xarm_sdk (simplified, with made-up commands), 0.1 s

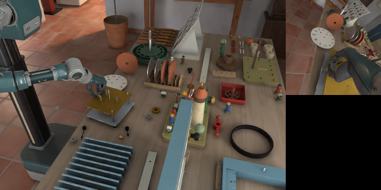R 488 -146 895, -1 0 -100, 39 92 -1, 20, tips 15 30 123, 25 61 125, 8 69 125, -10 43 56, -22 42 51. Base. Camera 952 -995 1622, -21 76 -62, 97 25 -2
arm.set_servo_cartesian([488.5, -145.8, 895.4, -179.6, -0.6, 156.8])
arm.set_gripper_position(178)
arm.move_thumb(15.3, 30.0, 123.2)
arm.move_index(24.6, 61.3, 124.7)
arm.move_middle(8.3, 68.9, 124.9)
arm.move_ring(-9.9, 43.1, 56.2)
arm.move_little(-22.0, 42.2, 51.1)
base.move(0.0, 0.0, 0.0)

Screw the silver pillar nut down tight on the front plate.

arm.set_servo_cartesian([492.1, -147.3, 894.9, -179.6, -0.3, 156.5])
arm.set_gripper_position(300)
arm.move_thumb(15.3, 24.0, 124.2)
arm.move_index(23.6, 71.3, 124.7)
arm.move_middle(7.0, 74.9, 125.1)
arm.move_ring(-9.9, 40.1, 60.2)
arm.move_little(-21.0, 39.2, 55.1)
base.move(0.1, -0.1, 0.0)
